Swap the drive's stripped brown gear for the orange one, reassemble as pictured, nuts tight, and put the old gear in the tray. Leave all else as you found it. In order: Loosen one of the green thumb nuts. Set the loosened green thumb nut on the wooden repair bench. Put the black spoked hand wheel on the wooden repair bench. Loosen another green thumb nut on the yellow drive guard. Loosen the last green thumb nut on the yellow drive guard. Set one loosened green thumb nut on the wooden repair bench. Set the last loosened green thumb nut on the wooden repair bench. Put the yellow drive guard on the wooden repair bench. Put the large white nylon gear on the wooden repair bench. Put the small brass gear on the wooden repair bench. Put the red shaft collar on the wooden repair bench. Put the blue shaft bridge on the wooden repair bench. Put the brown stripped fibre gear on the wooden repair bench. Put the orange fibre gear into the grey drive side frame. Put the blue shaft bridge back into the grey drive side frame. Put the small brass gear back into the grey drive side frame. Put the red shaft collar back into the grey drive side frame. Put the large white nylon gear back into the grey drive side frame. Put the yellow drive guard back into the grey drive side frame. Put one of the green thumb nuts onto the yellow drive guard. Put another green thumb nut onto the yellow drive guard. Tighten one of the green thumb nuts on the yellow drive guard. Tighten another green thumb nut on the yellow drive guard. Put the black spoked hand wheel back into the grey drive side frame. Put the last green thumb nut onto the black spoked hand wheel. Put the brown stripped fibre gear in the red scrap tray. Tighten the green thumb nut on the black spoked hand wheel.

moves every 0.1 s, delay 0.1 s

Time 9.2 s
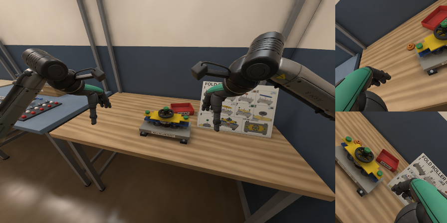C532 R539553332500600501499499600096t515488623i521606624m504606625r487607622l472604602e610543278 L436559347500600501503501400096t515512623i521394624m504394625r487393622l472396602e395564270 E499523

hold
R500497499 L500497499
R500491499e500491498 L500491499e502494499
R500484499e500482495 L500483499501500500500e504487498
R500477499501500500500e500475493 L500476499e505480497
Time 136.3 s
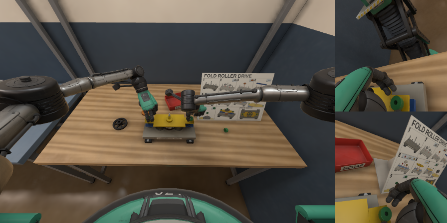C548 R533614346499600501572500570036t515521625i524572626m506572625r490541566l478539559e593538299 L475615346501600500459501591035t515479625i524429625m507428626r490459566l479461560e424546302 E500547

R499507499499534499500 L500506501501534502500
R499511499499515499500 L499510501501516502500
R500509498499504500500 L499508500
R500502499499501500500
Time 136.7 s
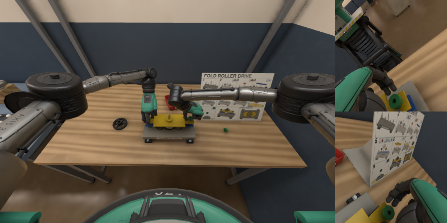C548 R533618346500600501594500534036t515521625i524572626m506572625r490541566l478539559e582545303 L475618346501600500499500600035t515479625i524429625m507428626r490459566l479461560e436546305 E500547

hold
hold
R500500500
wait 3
Rt500504500i500496500m500497500 L500500500t500495500i500503500m500504500
Rt500506500i500495500m500495500 Lt500494500i500505500m500506500
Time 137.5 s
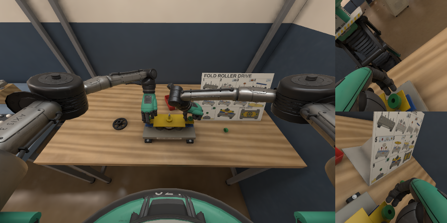C548 R533618346500600500594500534036t515521625i524572626m506572625r490541566l478539559e582545303 L475619346500600500499500600035t515479625i524429625m507428626r490459566l479461560e437546306 E500547

Ri500495500m500495500 Lt500494500m500506500
Rt500505500i500494500m500495500 Lt500494500i500505500m500506500
Rt500505500i500494500m500495500 Lt500500499i500505500m500506499
Rt501500500i500494500m500495500 Li500505500m500506499
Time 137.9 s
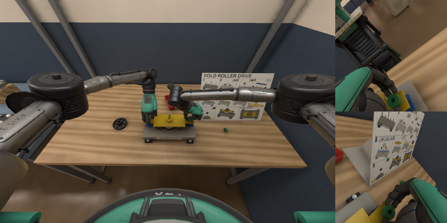C548 R533618346500600500594500534025t515526625i524566626m506567625r490541566l478539559e582545303 L475619347500600500499500600025t515474625i524434625m507435626r490459566l479461560e437546306 E500547

Ri500499500m500495500 Li500503500m500501499
Rt501507498i499496499m500498499 Lt501490498i499502499m499503498l500500499
Rt501515497i499494498m500496498r500500498l501501498 Lt501482496i499504498m499506497r500500497l500500497
Rt501521494i498491497m500494496r500500497 Lt502478495i498507498m499509497l501500497
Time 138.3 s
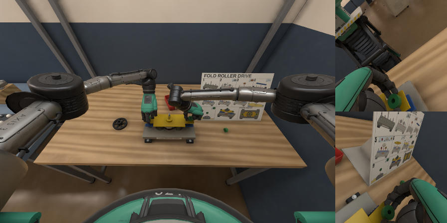C548 R533618346500600500594500534022t515526625i524564626m506563626r490541566l478539559e582545303 L475619346500600500499500600023t515475624i524437626m507437625r490459566l479461560e437546306 E500547

R500500499500495500500i499491497m499493497l501501497 L500499500500496500500t501486497i499505498m500506498r500500497
R500500500500475500500i498489497m499492497r500500497e515489496 L500499500500479500500r500500497l501499498
R501500500500456500500r500500497l500500498 L500500499500461500500i499506498l501500498
R501499500500446500500l500500498e537481484 L500500499500452500500t501488497r500500497l500500498e460501490
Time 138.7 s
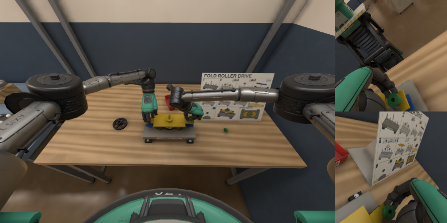C548 R533618346500600500588500547019t515529624i524563626m506564625r490541563l479540556e584543302 L475619347500600500487500599020t515472624i524436625m506437626r490460562l479460556e435547305 E500547

R501500500500444500500r500500497l500500498 L500500499500451500500t502486496m500508497r500500497l500500498
R501500499500444501500e539485476 L500500500500451500500t502484495i499507498l500500498
R501500499500444501500r500501497l500501498 L500500500500450499500t503482495i499508498m500509497r500499497l500499498e452498478
R501500499499443500500 L499499499501450499500l500499498
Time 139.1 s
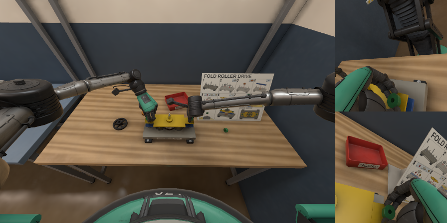C548 R533618346500600500528500596019t515528624i524563626m506563625r490541559l479540554e599537295 L475619347499600500427499568020t514472624i524437625m506437625r490460559l479460554e418547300 E500547

R501500499499445500500 L499499499501452499500e460491477
R502501499500454501500r500501498l500501498 L500500499500460499500m499510496r499499499l500499499
R502501499500463501500e503481496 L500500499500467499500
R501501499499467501500 L500500500500471500500
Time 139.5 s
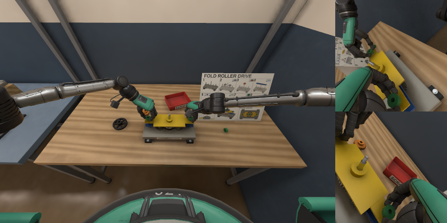C548 R533618346501600500454500589019t515529624i524563626m506563625r490542557l478541552e609531287 L475619347499600500400499508020t514471624i524437625m507436626r490459557l478459552e402544291 E500547

R502500500499472501500 L500500500500475500500m500509496r500499499
R502501501500477500500e492485506 L500501499501479500500e491487495
R502501501500480500500 L500500499501481500500
R501501501499480500500e509524495 L499500499500482501500
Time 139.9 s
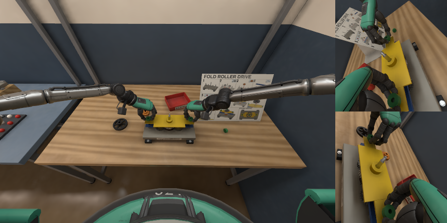C548 R533618346500600501422500563019t514529624i524563626m506564625r490542556l478542551e606522289 L475619347500600500404500472020t515471624i524437625m506437625r490458556l478458551e397540287 E500547

R501500500499480500500e511534494 L500500500500483501500
R501501500499479500500 L500500500500482501500
R500502500499475500500e502534498 L499502499500478500500e497496497
R500500500499470501500 L500500499500474500500e496507495
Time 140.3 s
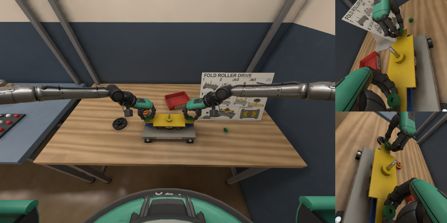C548 R533617346501600501407500537019t514529624i524563626m506564625r490542556l478542551e609532287 L475618347499600500415500448020t515471624i524436625m506437625r490458556l478458551e396533287 E500547

R501501500499468501500 L501500499500472500500e494522492
R500501500500476501500 L500500500500478500500
R500500499500488500500 L499500500501489500500
L500500500
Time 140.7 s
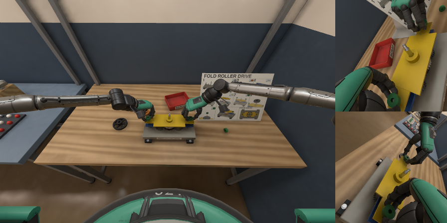C548 R533618346500600501400500498019t514529624i524563626m506564625r490542556l478542551e606541289 L475619346500600500438500422020t514471624i524436625m506436625r490458556l478458551e394540284 E500547

hold
Lt501489497i498506498m500507498
R500499500 L500498500
R500497500 L500496500
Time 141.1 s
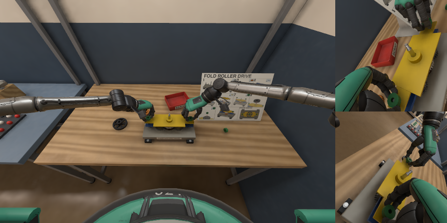C548 R533618346500600501400500495019t514529624i524563626m506564625r490542556l478542551e605541290 L475619347500600500440500420020t515471624i524436625m506436625r490458556l478458551e394540284 E500547

R500494500 L500493500
R500491500 L500491500
R500488500 L500489500
R500486500 L500486500
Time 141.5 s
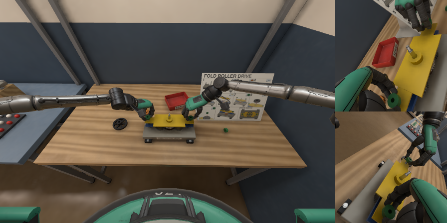C548 R533616346500600501400500495019t514529624i524563626m506564625r490542556l478542551e606541289 L475616346500600500440500420021t515472624i523436625m507436626r490458556l478458551e393539284 E500547

R500488500 L500488500
hold
hold
Rt501517495i498488496r499501500
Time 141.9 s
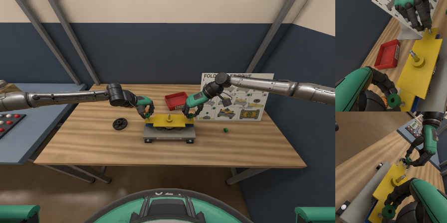C548 R533611346500600501400500495019t514529624i524563626m506564625r490542556l478542551e607539289 L475612347500600501440500420021t515472624i523436625m507437626r490458556l478458551e393538283 E500547

hold
R505499499499503500500 L495499499
R512498498499507500500 L487498498500501500500
R520498498500511500500 L479499498500502500500
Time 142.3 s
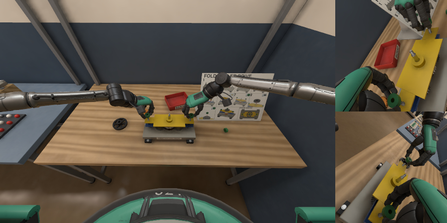C548 R534611346500600500400500496019t514529624i524563626m506564625r489543556l478542551e607539288 L474612346500600500440500420021t515472624i523436625m507437626r490458556l478458551e392538282 E500547

R526500497500514500500 L474501497500502500500
R529509496500518501500 L472509497500503500500
R529521496500521501500 L472520497500504500500
R525532496500523500500 L475532498500504501500
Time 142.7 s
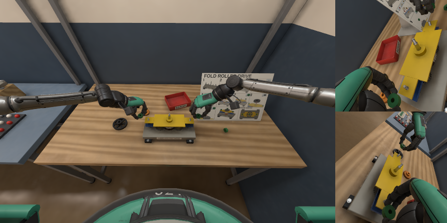C548 R544612345499600500401499516019t513529624i524563626m506564625r489543556l478542551e614539281 L464613346500600501437500422021t515472624i523436625m507437626r490458556l478458551e387537276 E500547

R521540497500524500500 L479540498500504501500
R517541498500524500500 L482542498500504500500t501487497i499507498
R515539498500522500500e502504497 L484539498500503500500t501486496e503510502
R512534498500520500500e499501502 L488534498500503500500t501484496i499508498m499508497e505508505
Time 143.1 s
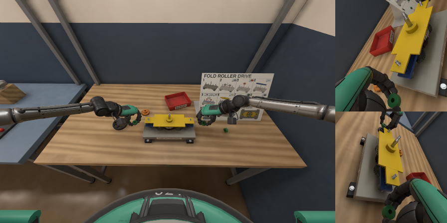C548 R553628344499600500413499549019t513529624i524563626m506564625r489543556l478542551e619542274 L455629345499600501433500426021t515472624i523436625m507437626r490458556l478458551e386542274 E500547

R508531499500517500500e496501506 L492530499501503500500m499509497e506508507
R504526499501512500500e495505506 L496526500501502500500
R501522500501507500500e496510503 L499523500t502486496i499507498m500507497
R500517500e496511503 L500517500t502488497i499506498
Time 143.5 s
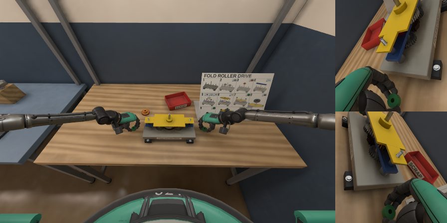C548 R556641344498600500427499568019t513529624i524563626m506564625r489543556l478542551e617543276 L451642344499600501430500429020t514472624i524437625m506437626r490458556l478458551e388545276 E500547

R500513499500501500500e497508502 L500513499m500506497
R500507500t503518495 L499507500t501488497
L500502500m500506498
hold
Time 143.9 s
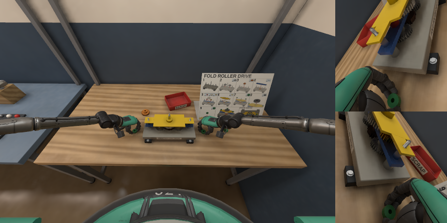C548 R556647344498600500429499571019t513529624i524563626m506564625r489543556l478542551e616547277 L451648344499600501430500429020t515472625i524437625m506437625r490458556l478458551e390548278 E500547

Lt501487497
Lt501484496i499507498m500508497
R501501500 Lt502482495i499508498m500509497
R501503500
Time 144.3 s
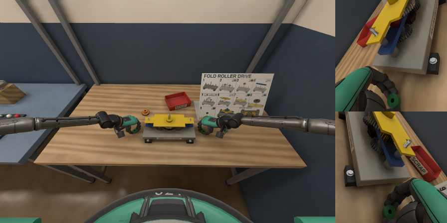C548 R556647344498600500429499571019t514529624i524563626m506564625r489543556l478542551e616547277 L451648344499600501430500429020t514472625i524437625m506437625r490458556l478458551e390548278 E500547

hold
Lt502483495
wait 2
R500501500t502513497i499492497m500495498 Lt501488497i499506498m500506498
R500500500t501504499i500498499m500498499 Lt500496499i500502499m500502499
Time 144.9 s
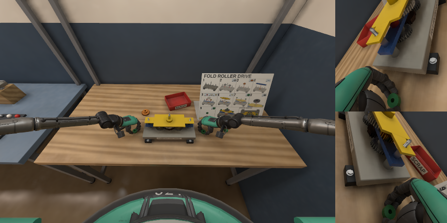C548 R556647344498600500429498571019t514529624i524563626m506563625r489543556l478542551e616547277 L451648344499600502430500429020t514472624i524437625m506437626r490458556l478458551e390548278 E500547

Rt500499500i500501500m500501500 Lt500501500i500499500m500499500
R500499500t500499500i500501500m500501500 L500499500t500501500i500498500
R500493500t500498500i499502500m500502500 L500492500t500502500i500498500m500498500
R500486500t500498500i500502500m500503500 L499482500500501500500t500502500i500497500m500497500
R499477500500499500500t500494500i499508500m500507500r500499502l500499501 L495473500t500506500i500494500m500492500r500501502l500501501
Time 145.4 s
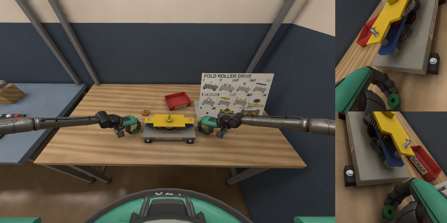C548 R556646344498600500429499571024t514526625i524565626m506565625r489543556l478542551e616546276 L451647344499600501430500429024t514474625i524435625m506435626r490458556l478458551e390547278 E500547

R497471499t501492500i500511500m500510500r501497503l500498504 L488468499500502500500t501507500i499492500m500491500r500501504
R493463500500498500500i500509500m501507500r500498506l501497504 L479464498499502500500t501505500l501502505
R489458501500497500500r500500504l501499505 L470462498499502500500r500501506l500500504
R487454501500497500500r500500503 L464460498499503500500l500501503
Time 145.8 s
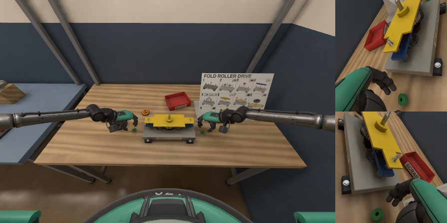C548 R555634344498600500428499569040t514519625i523575626m506574625r490540559l478540554e619542273 L446634344499600501428500430039t515480625i524427625m506426626r490459559l478460553e384541272 E500547

R484451501500497499500r500500502l501500503e503484497 L463459498499503499500r500501505l500500502
R478454502500497499500r500500502l501499502e498483505 L465461498499503499500r500500502
R470459503499496500500t500501500r500500502l500500502 L468465498r500500502l501500502
R460469503499496500500r500500502 L471469498499502500500
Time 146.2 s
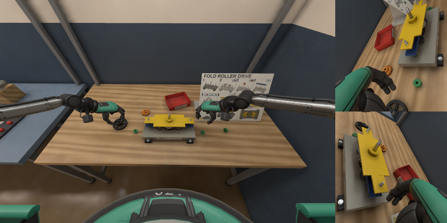C548 R548615344499600501425499566043t515518625i524576626m507575625r490541563l479539558e621536272 L431618343499600501426500433040t515481625i524426625m506425626r490460565l478460557e378537259 E500547

R453477504500497500500r500500502l500500501 L475473499499502500500l500500502
R451482504500497500500 L479478500
R452483504500497500500e476490528 L484483500499501500500
R455487503501497500500e475491526 L491490500l501501501
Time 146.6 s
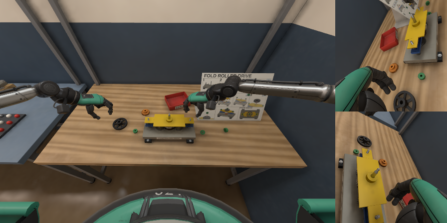C548 R530604345499600500422500562042t515518625i524576626m507575625r490541565l478539559e614532282 L421606342500600500424500435040t515481625i524426625m506425626r490460566l478460559e376535252 E500547

R459492502501497500500e474493524 L497496499
R464497502500498500500e477498520 L499500499500500500500
R469499502500498500500e477499518
R474502501e481502514
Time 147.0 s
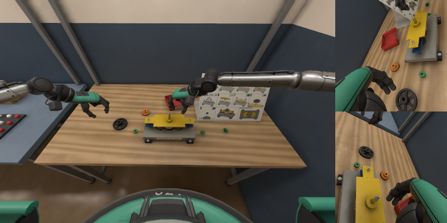C548 R513600347500600500419500559042t515519625i524576626m507575625r490541566l479539559e603530292 L418604342500600500424500435040t515481625i524426625m506425626r490460566l479461560e376535251 E500547

R480502501501499500500
R489502501
R496500500
hold
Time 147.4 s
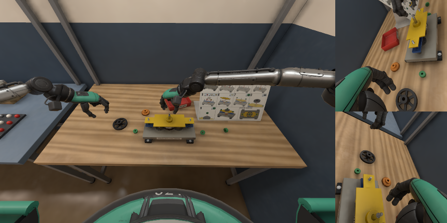C548 R504601347500600500418500558042t515519625i524576626m507575625r490541566l479539559e597530297 L418604342500600500424500435040t515481625i524426625m506425626r490460566l479461560e376535251 E500547

hold
R501513500
R500526500500499500500
R500531499
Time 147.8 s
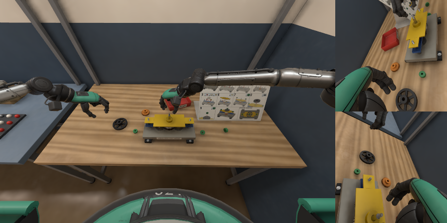C548 R504603347500600501418500558042t515519625i524576626m507575625r490541566l479539559e596531297 L418604342500600500424500435040t515481625i524426625m506425626r490460566l479461560e376535251 E500547

R501527500
R501523499e495508503
R500518499
R500514500500500500500
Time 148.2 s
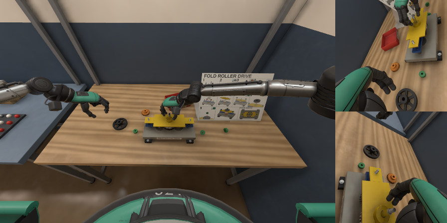C548 R504614347500600500418500557042t515519625i524576626m507575625r490541566l479539559e594536298 L418603342500600500424500435040t515481625i524426625m506425626r490460566l479461560e376535251 E500547

R500510500
R500506500
hold
hold
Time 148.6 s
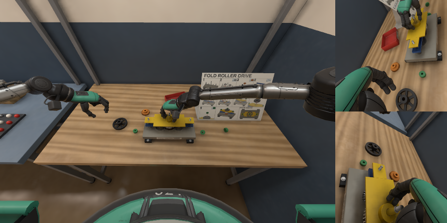C548 R504619347500600500418500557042t515519625i524576626m507575625r490541566l479539559e593538298 L418603342500600500424500435040t515481625i524426625m506425626r490460566l479461560e376535251 E500547

Rt500503500i500496500m500497500
Rt500506500i500494500m500495500
Ri500493500
Rt500505500i500493500m500495500
Rt500500499i500493499m500495500
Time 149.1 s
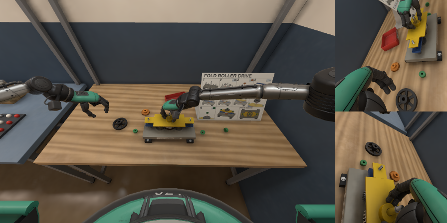C548 R504619347500600500418500557034t515522625i524571626m506571625r490541566l479539559e593538298 L418603342500600500424500435040t515481625i524426625m506425626r490460566l479461560e376535251 E500547

R500500500i500493499m500495500
Rt500506499i500497499m500499499
Rt501515498i499496499m500498499r500500498l500501498
Rt502521496i499494498m499495498r500500497l501500497
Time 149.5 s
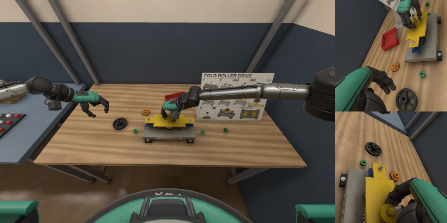C548 R504619347500600500418500557031t515521624i524566626m507567625r490541566l479539559e593538298 L418603342500600500424500435040t515481625i524426625m506425626r490460566l479461560e376535251 E500547

Rt502521495i499492498m499493498l501501497
Ri499490497m500492497r500500497l501501497
R500498500r500500497
R500496500t501518495l500500498
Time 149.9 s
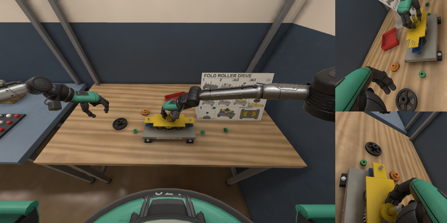C548 R504619347500600500418500557028t515524624i524567626m506568625r490541562l479540556e593538298 L418603342500600500424500435040t515481625i524426625m506425626r490460566l479461560e375535251 E500547

R500491500r500500497l500500498
R500486500
R500480500r500501497l500501498
R499476500
